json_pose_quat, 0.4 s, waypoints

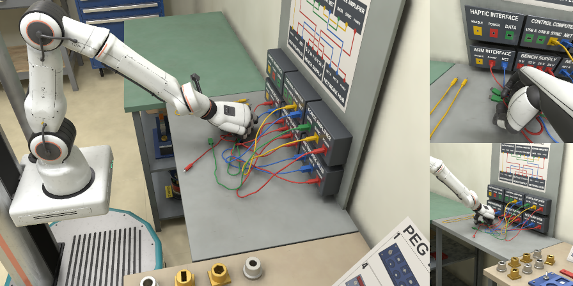R 654 84 3, 18 44 -88, 97 -22 9, 8, tips 24 46 154, 25 88 157, 9 62 106, -14 57 94, -30 56 84. Base. Camera 428 -953 775, 11 78 -62, 99 -16 -3
{"arm": {"position": [0.654, 0.084, 0.003], "rotation": [0.116, -0.749, -0.615, -0.217], "gripper": 0.008, "thumb": [0.024, 0.046, 0.154], "index": [0.025, 0.088, 0.157], "middle": [0.009, 0.062, 0.106], "ring": [-0.014, 0.057, 0.094], "little": [-0.030, 0.056, 0.084]}, "base": [0.000, 0.000, 0.000]}

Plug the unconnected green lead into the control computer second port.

{"arm": {"position": [0.637, 0.088, -0.001], "rotation": [0.124, -0.751, -0.613, -0.210], "middle": [0.009, 0.061, 0.105], "ring": [-0.014, 0.058, 0.094]}}
